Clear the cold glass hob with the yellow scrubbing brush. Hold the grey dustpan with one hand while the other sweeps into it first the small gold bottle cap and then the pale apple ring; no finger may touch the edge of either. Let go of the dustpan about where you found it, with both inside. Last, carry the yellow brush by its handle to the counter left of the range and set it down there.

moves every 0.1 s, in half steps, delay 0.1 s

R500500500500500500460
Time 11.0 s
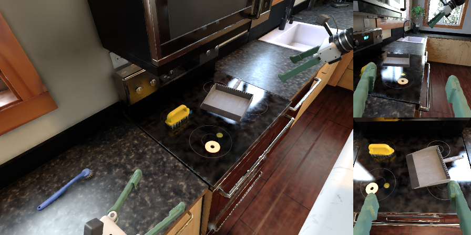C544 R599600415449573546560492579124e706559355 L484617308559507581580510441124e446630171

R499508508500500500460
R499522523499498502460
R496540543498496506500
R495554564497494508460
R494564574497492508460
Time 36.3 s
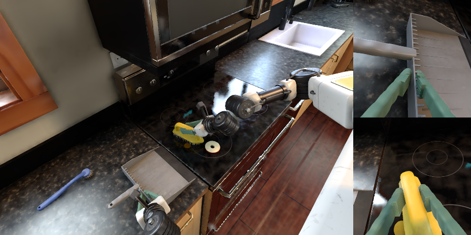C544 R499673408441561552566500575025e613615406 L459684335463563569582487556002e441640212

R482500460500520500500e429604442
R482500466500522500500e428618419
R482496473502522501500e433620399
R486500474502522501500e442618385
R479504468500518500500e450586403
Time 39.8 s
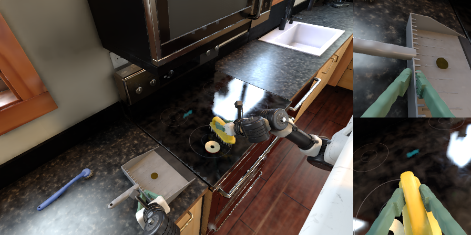C544 R545669413473562574594500535025e636664361 L459684335464563569582487556002e441641212

R500500500
hold
R500506500
R498514499
R500518500
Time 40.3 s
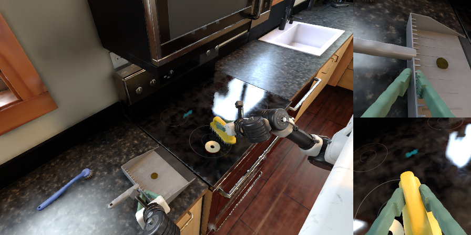C544 R545669413473562574594500534025e638662363 L459684335464563569582487556002e441641212

R500518500
R488514492
R470506482500502500500
R449500470500504500500
R431500460500504500500e412522485
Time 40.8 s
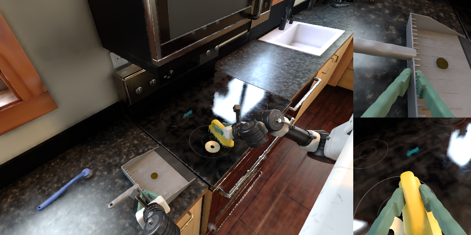C544 R541673411474561574594500534025e632662366 L459684335463563569582487556002e441641212

R420500456500500500500
R417500457500494500500
R416498461498486499500
R416500461497478501500
R420500460499472502500
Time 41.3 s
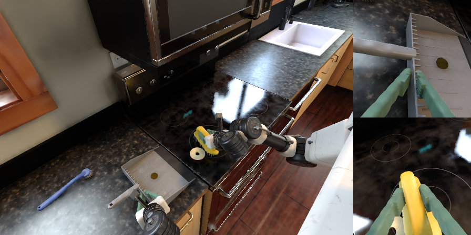C544 R521673401472562574593499537025e614663365 L459684335464563569582487556002e441641212

R426500462500470500500
R433500460498474499500
R439500456497482501500
R445500452
R448498449
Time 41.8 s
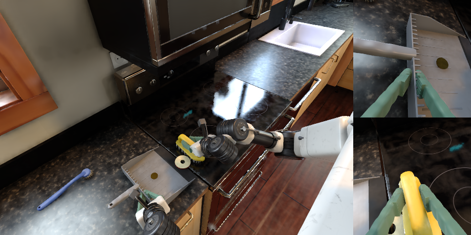C544 R500673389455561565582500557025e599658369 L459684335464563569582487556002e441641212

R446496446
R448494449
R454494455
R462496462500498500500
R486488487
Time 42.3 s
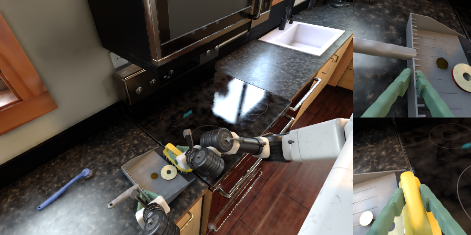C544 R487672375455562565582500557025e585657363 L459684335464563569582487556002e441641212

R511478512
R524474546
R529476577500496500500
R524486599
R515496606502496501500
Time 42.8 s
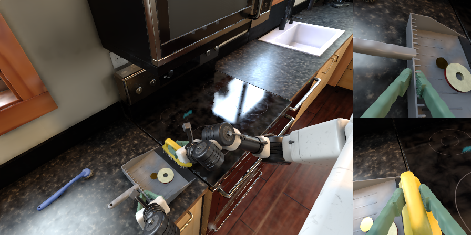C544 R490667383454562564581500558025e589658365 L459684335464563569582487556002e441641212

R504498607502496501500
R496502606500494500500
R485502607e532378612
R476504608
R470504602
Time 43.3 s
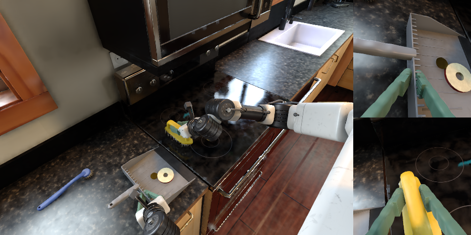C544 R490667412452561563579499561025e599635393 L459684335464563569582487556002e441641212

R467500603
R466502600
R465502598
R471502581
R476500557
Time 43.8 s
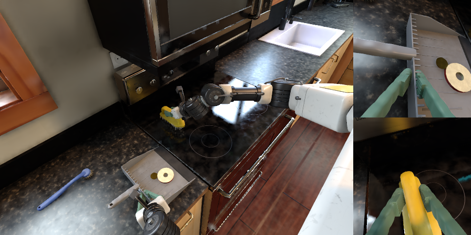C544 R481668440452562562579500561025e598618403 L459684335464563569582487556002e441641212

R485500531
hold
R498500499
hold
hold
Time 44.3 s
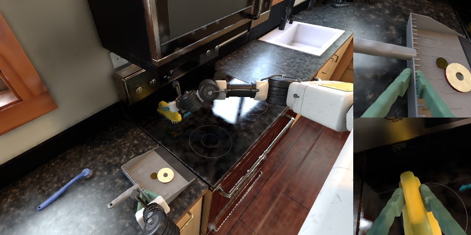C544 R478668449451561562579500562025e595615403 L459684335464563569582487556002e441641212

hold
hold
R499500497
hold
R501500498
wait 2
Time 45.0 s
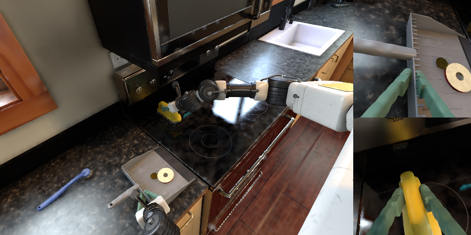C544 R478668448451561562579500562025e595616403 L459684335464563569582487556002e441641212

R501508498 L502482501506504496500
R499518497500498500500 L501466503509508492500
R497524497 L497468508506518494500
R498522499500498500540 L496482511504530495500
R499514497500498500540 L497492516503534497500
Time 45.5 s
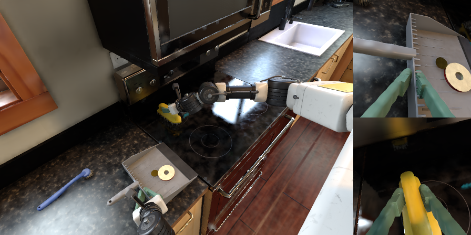C544 R477672448451561562578500562025e595617402 L459679336473562574587482547002e440639208

R499504497500498500540 L499496516503536499500
R501500498500500500535 L498496518503536499500
R503498497 L497496516501536498500
R511492485 L497496516501536498500
R525484470 L496496518503536499500
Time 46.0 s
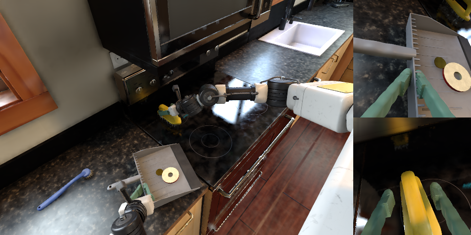C544 R478673447451561562578500563066e596617402 L459678341500562578597481515002e434630207

R539474454 L499496516503536499500
R547468442500498500500 L499496515503536499500
R541470434498490499500 L499498515501536498500
R527478433498480499500 L499500516501536498500
R507490441498472499500 L497498516501536498500
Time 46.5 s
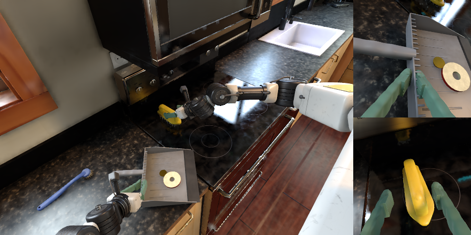C544 R487666434448561560576500565070e605618404 L458678345524562575597481485002e431626212

R491500451496466499500 L497500516501536498500
R483504456496462501500 L497500516501536498500
R483504456496460501500 L497502514501536498500
R486504455496462501500 L497502514500536500500
R486502455496462501500 L497500514500536500500
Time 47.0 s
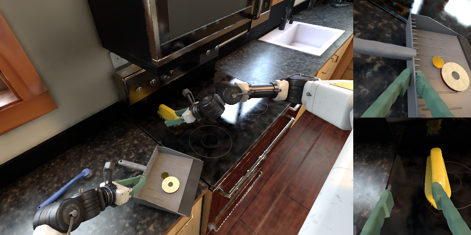C544 R485666420432563537549502587070e615616406 L457679349550561561584481449002e429618231

R485504457496462501500 L497500514501534498500
R485504457496462501500 L497502514499534497500
R487504458496464501500 L500502513499534497500
R488502462497466501500 L498500512498532499500
R488502460497464501500 L496506511499526502500e538448599
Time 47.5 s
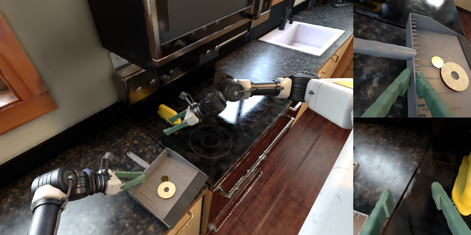C544 R481667408423563510517505598070e616615407 L457680353568560541563481425002e434606259

R487502458496462501500 L495510509503518505500e531466570
R488502456496462501500 L495516503504510506500e516490527
R486502453496464501500 L498518499503500503540e497506490
R488504454496464501500 L501514498502496501500
R488502456497462501476
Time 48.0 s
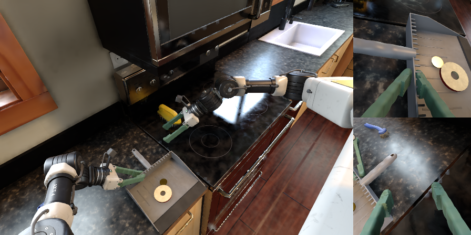C544 R478668396424563482483509598070e611613407 L456683354569563535555485418002e437602265

R489502458497462501500 L500500500
R489504458496462501500
R489504456496462499500 L497488497
R488502456498462499500 L489468494
R488502454497462501500 L476444483
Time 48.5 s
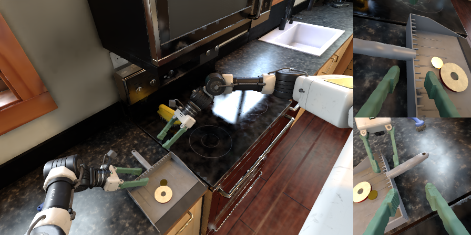C544 R475668384435561454450511586046e596608406 L455682354569562536556485418046e435601264

R488504454496462501500 L469426468501498503500
R489504456496464499500 L458430448503494505500
R489502458498464499500 L450446428503492505500
R491502463498470499500 L449460415503490505500
R492500474498478499500 L447464414504488506500
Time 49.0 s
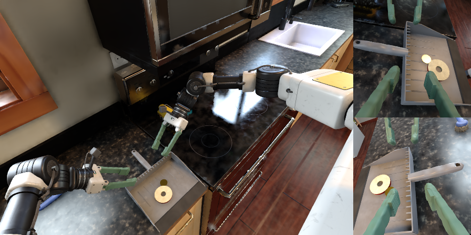C544 R472669374452559435426513566046e579602401 L447667344566564540560488420046e426595246

R498502487500486500500 L449468413506488506500
R499500496 L451470414504490506500
L451470414504490506500
L450470418504490506500
L459476429503492505500
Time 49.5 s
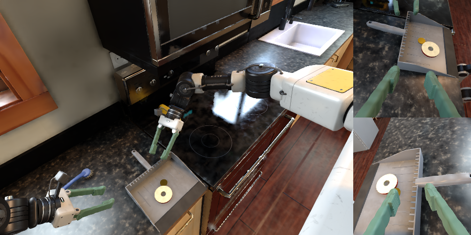C544 R471669370460558429419513557046e570599397 L432658320556566550569496427046e420592214

L469482447503494503500
L482490471501496503500
hold
L499498502
hold
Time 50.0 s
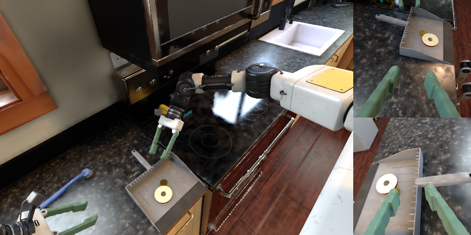C544 R471669370460559429419513557046e570599397 L425653308551567554573500431046e421589200

L500500500
hold
hold
R502498501
hold
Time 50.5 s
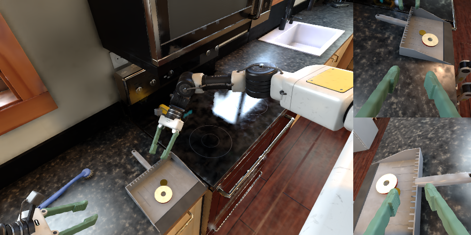C544 R472669370460559429419513557046e570599397 L425653308551567554572500431046e421589201

hold
R500500500
hold
R498504499
R497518495
R497534490500502500500
R496552488
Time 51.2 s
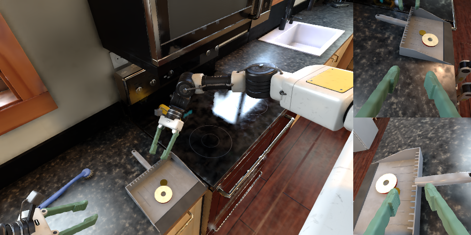C544 R471672370460559429419513557046e570601396 L425653308551567554572500431046e421589201

R496558488500502500500
R495548490
R496532492
R497516497
hold
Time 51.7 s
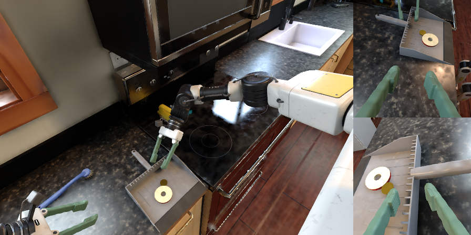C544 R470683367459558430419513558046e567606393 L425653308551567554572500431046e421589201

hold
R500500500500500500460
R500500500500500500460
R500500500500500500460
R500500500500500500460
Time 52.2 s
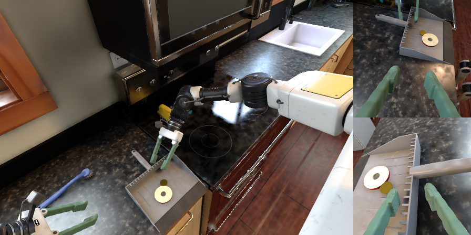C544 R470684367459558430420513558038e567606393 L425653308551567554572500431046e421589201

R500500500500500500468
hold
hold
hold
hold
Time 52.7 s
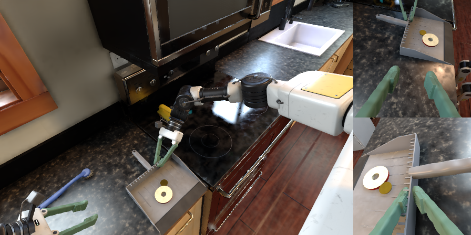C544 R470684367459559430420513558002e567606393 L425653308551567554572500431046e421589201

hold
hold
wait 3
R504480501497498497500
R511462506494498494500
R530464517493508496500
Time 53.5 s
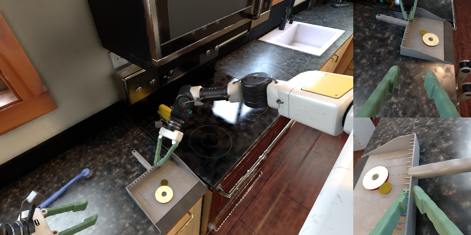C544 R470683367460559430420514558002e567606393 L425653308551567554572500431046e421589201

R554480527494518498500
R570488536494526500500
R576490543496530501500
R580496544498532499500
R584498545497534501500
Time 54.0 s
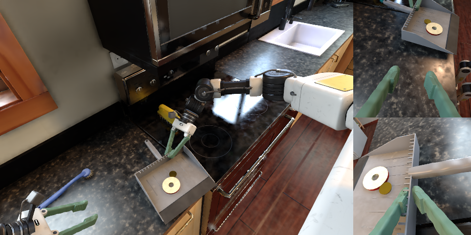C544 R484677375449558436431517571002e594610404 L426653308551567554572500431046e421589200

R586500546496536501500
R590500547496536501500
R591498550497536501500
R592500552497536501500
R591500554497536501500
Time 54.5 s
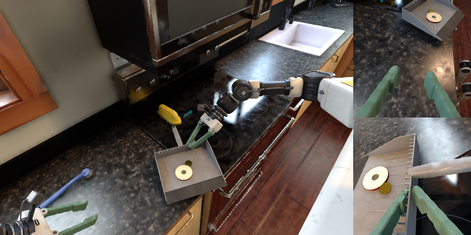C544 R508677388430558457459518590002e634614406 L426653308551567554572500431046e421589201

R590500560500534500500
R588500564500532500500
R586500569497530501500
R583500572497526501500
R580500576500524500500
